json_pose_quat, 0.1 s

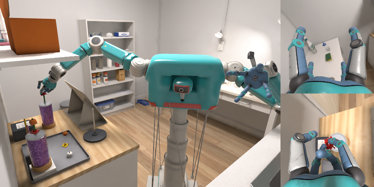R 105 -901 264, -10 -68 -73, 9 72 -69, 11, tips 0 -41 123, 12 0 126, 0 -17 79, -12 0 126. L 492 177 489, 79 -61 -7, -55 -76 34, 126, tips 0 73 123, 73 0 123, 0 -73 123, -73 0 123. Base. Camera 1153 -107 674, -93 -13 -34, -14 99 1
{"right": {"position": [0.105, -0.901, 0.264], "rotation": [0.029, -0.062, -0.927, 0.369], "gripper": 0.011, "thumb": [0.000, -0.041, 0.123], "index": [0.012, 0.000, 0.126], "middle": [0.000, -0.017, 0.079], "ring": [-0.012, 0.000, 0.126]}, "left": {"position": [0.492, 0.177, 0.489], "rotation": [0.328, 0.723, -0.112, 0.597], "gripper": 0.126, "thumb": [0.000, 0.073, 0.123], "index": [0.073, 0.000, 0.123], "middle": [0.000, -0.073, 0.123], "ring": [-0.073, 0.000, 0.123]}, "base": [0.000, 0.000, 0.000]}

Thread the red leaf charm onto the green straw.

{"right": {"position": [0.105, -0.903, 0.261], "rotation": [0.029, -0.061, -0.927, 0.369], "thumb": [0.000, -0.042, 0.123], "index": [0.007, 0.000, 0.124], "ring": [-0.006, 0.000, 0.124]}}
